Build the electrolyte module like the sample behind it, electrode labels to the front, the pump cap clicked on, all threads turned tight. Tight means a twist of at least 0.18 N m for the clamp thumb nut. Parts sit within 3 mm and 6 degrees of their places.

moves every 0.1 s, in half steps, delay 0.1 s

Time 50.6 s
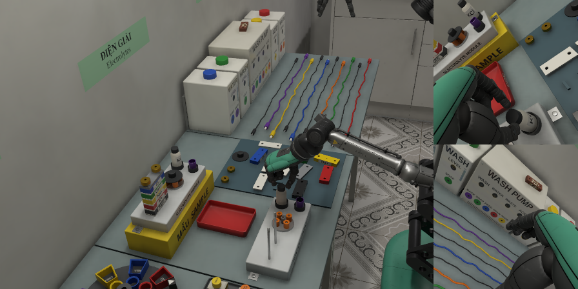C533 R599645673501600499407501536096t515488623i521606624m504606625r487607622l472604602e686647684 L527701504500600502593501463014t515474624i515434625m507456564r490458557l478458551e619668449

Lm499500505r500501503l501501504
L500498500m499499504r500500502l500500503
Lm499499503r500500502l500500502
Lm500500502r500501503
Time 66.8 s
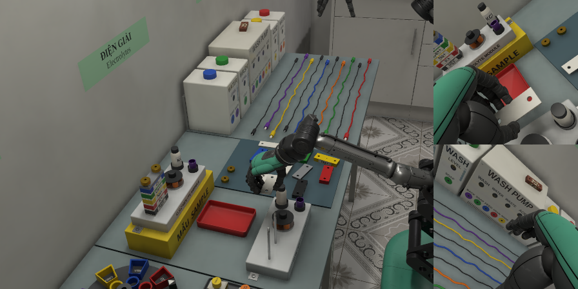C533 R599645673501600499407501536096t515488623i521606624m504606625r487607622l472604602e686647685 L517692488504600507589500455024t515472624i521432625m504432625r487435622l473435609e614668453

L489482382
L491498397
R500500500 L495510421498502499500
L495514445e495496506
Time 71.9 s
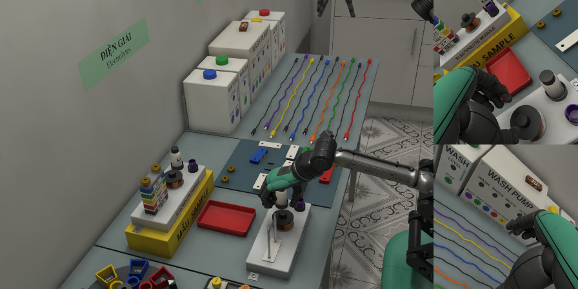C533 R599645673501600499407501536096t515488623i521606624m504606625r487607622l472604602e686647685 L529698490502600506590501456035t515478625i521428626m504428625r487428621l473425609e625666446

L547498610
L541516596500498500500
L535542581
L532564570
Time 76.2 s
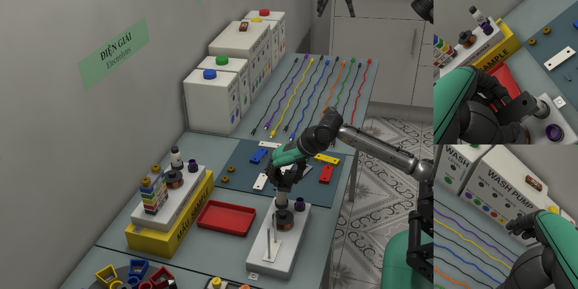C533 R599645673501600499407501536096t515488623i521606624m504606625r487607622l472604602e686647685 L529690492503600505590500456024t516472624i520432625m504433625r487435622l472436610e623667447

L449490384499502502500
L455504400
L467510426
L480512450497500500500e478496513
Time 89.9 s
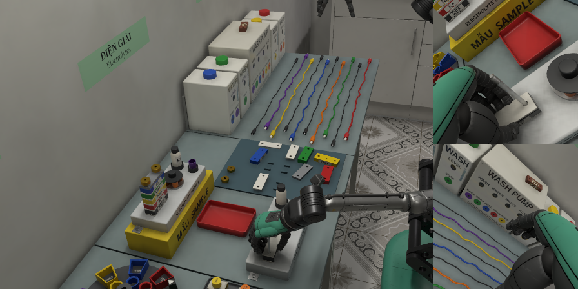C533 R599645673501600499407501536096t515488623i521606624m504606625r487607622l472604602e686647685 L516715460503600508589501455024t514472624i521433625m504433625r488435622l472435610e619671449

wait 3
L500500500t500493498i500504499m500502499r500502499
L500498500t500501500i500501500m500501500r500501500
Li500499500m500499500r500499500l500499500
L500494500t500501500i500498500m500498500r500498500l500498500
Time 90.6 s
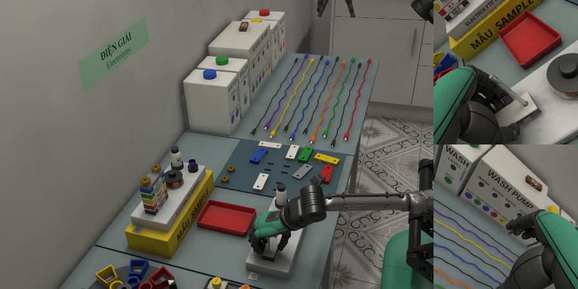C533 R599645673501600499407501536096t515488623i521606624m504606625r487607622l472604602e686647685 L516715461503600508589501455026t514474624i521432625m504433625r488435622l472435610e619671449

L502478501t500501500i500497500m500497500r500497500l500497500
L505458507t500502500i500497500m500497500r500497500l500496500
L513434519t500505500i500496500m500496500r500493500l500491500
L524420534500498500500l500491500
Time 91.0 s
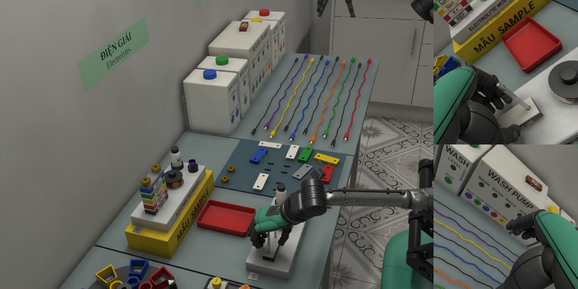C533 R599645673501600499407501536096t515488623i521606624m504606625r487607622l472604602e686647685 L517707462503600508589501455032t514476624i521428626m504429625r487430622l472430610e619670449

L532416549t501503500
L536422556m500499500l500498499
L536446556
L536474556498500499500
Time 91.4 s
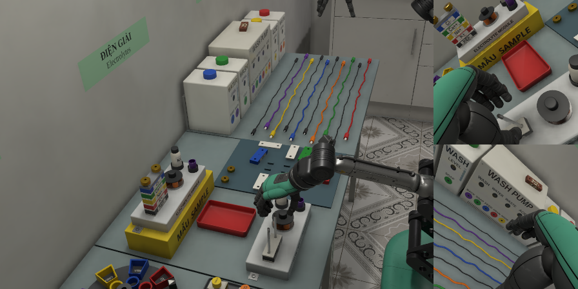C533 R599645673501600499407501536096t515488623i521606624m504606625r487607622l472604602e686647684 L524692473502600507590501456037t515479624i521427625m504427625r487426622l472424609e624666446

L544504568
L554522584
L563534598500498500500
L568538604e529492488
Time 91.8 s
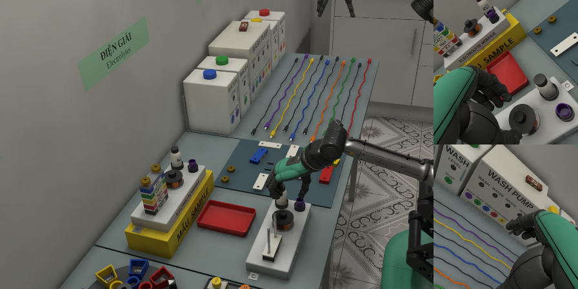C533 R599645673501600499407501536096t515488623i521606624m504606625r487607622l472604602e686647685 L534695489502600506590501457037t515479624i521426625m504427625r487426622l472424609e631663443

L570542606
L567544606500500500500
L568548604
L568548604
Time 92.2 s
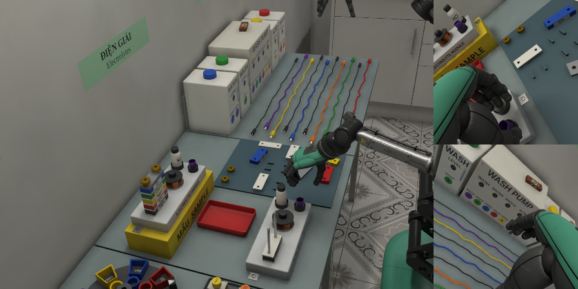C533 R599645673501600499407501536096t515488623i521606624m504606625r487607622l472604602e686647685 L548704512502600506590501457037t515479624i521426625m504427625r487426622l472424609e633663443

L567550603500498497500
L564548600
L557542590500498500500
L548536576
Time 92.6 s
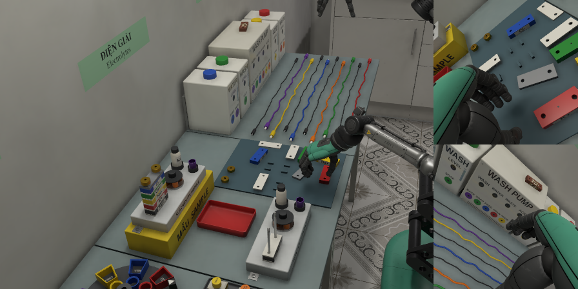C533 R599645673501600499407501536096t515488623i521606624m504606625r487607622l472604602e686647684 L561714532502600505591500458037t515479624i521426625m504427625r487426622l472424609e626667445

L536526556
L524518537
L511508518
L505502507
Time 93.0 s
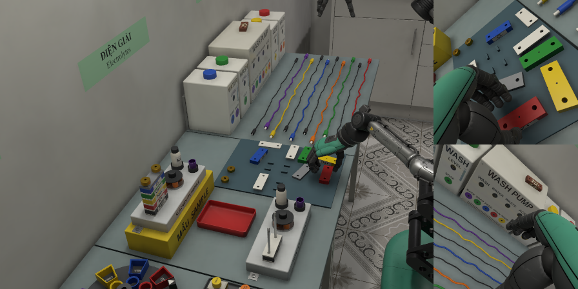C533 R599645673501600499407501536096t515488623i521606624m504606625r487607622l472604602e686647685 L566718541502600505591500458037t515479624i521426625m504427625r487426622l472424609e621671448

hold
hold
L498512499t500501500m500499500
L498526499
L500530500498500499500
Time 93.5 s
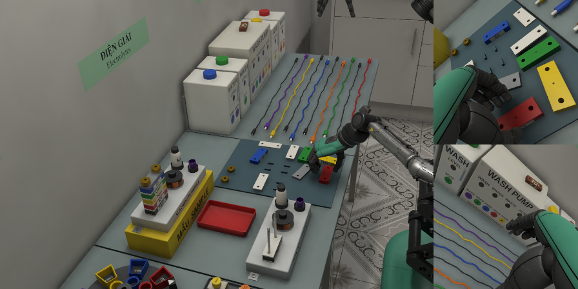C533 R599645673501600499407501536096t515488623i521606624m504606625r487607622l472604602e686647685 L566720541502600505591500458038t515480624i521426625m503427625r487426622l472424609e620671448

L501524498
L501514498
hold
hold
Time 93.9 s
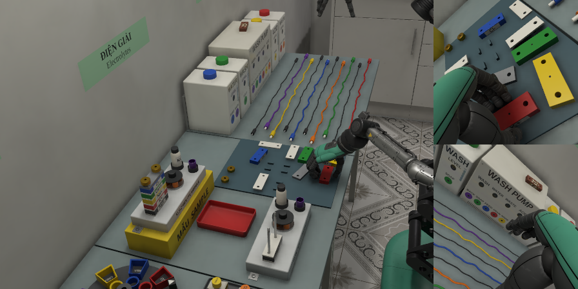C533 R599645673501600499407501536096t515488623i521606624m504606625r487607622l472604602e686647685 L567724541503600505591499458038t515480624i521426625m503426625r487426622l472424609e620672449

hold
Lt500495500i500505500m501505500r500505500l500506500
hold
Lt500495500i500506500r500506500l500506500
Lt500496500i500505500m500504500r500505500l500504500
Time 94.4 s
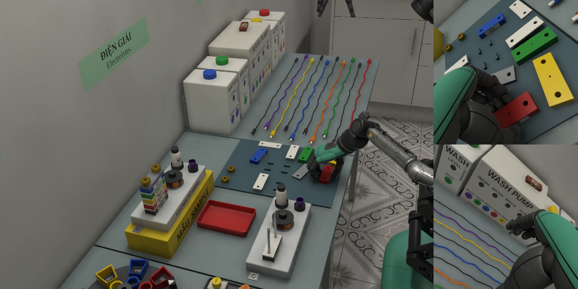C533 R599645673501600499407501536096t515488623i521606624m504606625r487607622l472604602e686647685 L567724541503600505591499458030t515476624i521431626m504430625r487430622l472429609e620672449

Lt500496500m500504500
Lt500496499i500503499m499500500r500504500l500504500
Lt501487497i500506498m500501499
Lt502479493i500510496m500503498r500503499
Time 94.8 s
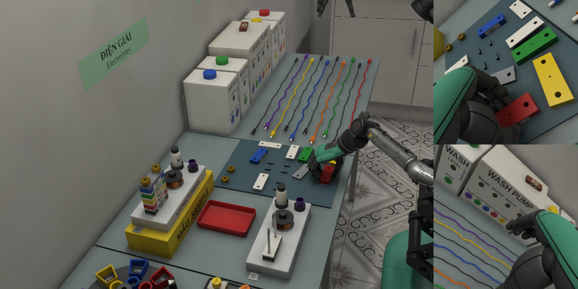C533 R599645673501600499407501536096t515488623i521606624m504606625r487607622l472604602e686647685 L567724541503600505591499458026t515474624i521433625m504432625r487435622l472434609e620672449

L497490497t502478493i500512497r500504499
L494472489t501478493i500514496m500505498l501501500
L482456471
L468450448t500480494r501505498
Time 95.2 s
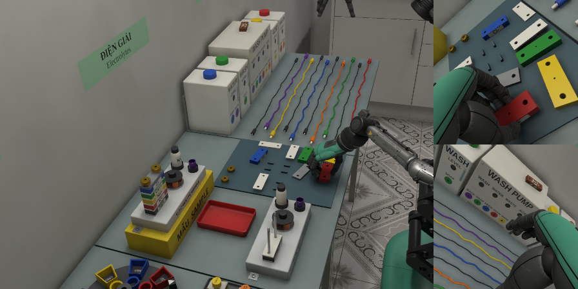C533 R599645673501600499407501536096t515488623i521606624m504606625r487607622l472604602e686647685 L566721539503600505591499458024t516472624i521432625m504433624r487435622l472435609e620671448

L449446424500502500500i499514496m500505499
L438444404
L430442391t500479493r500503499
L427442389500502500500
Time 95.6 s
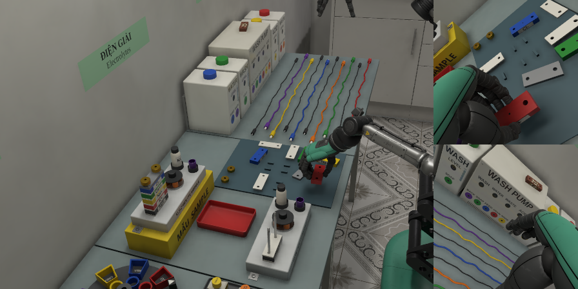C533 R599645673501600499407501536096t515488623i521606624m504606625r487607622l472604602e686647685 L555710523503600505591499458024t516473624i521433625m504434625r488435621l473436609e629665444

L427442389
L429442390
L429442390499502502500
L429442390
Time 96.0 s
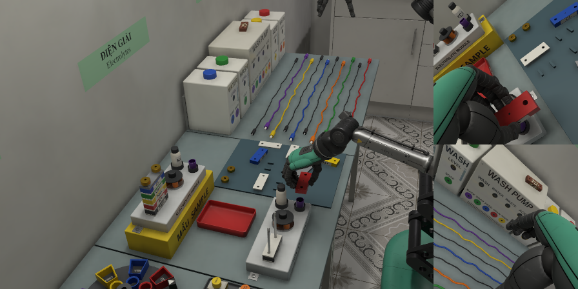C533 R599645673501600499407501536096t515488623i521606624m504606625r487607622l472604602e686647685 L540698499503600505590499457024t516473624i521433625m504433625r487435622l473436609e632662443

L429448390500502500500
L427456389
L430472394499502502500
L438492404e444516531
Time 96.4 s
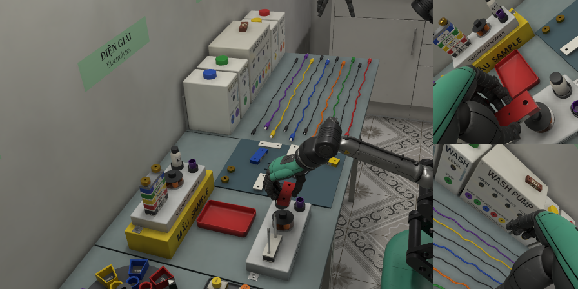C533 R599645673501600499407501536096t515488623i521606624m504606625r487607622l472604602e686647685 L526688476503600506590499455024t516473624i521433625m504433625r487435622l473436609e624666446

L449508421e452508530
L464510444t499479493
L478510468497500500500
L491504486
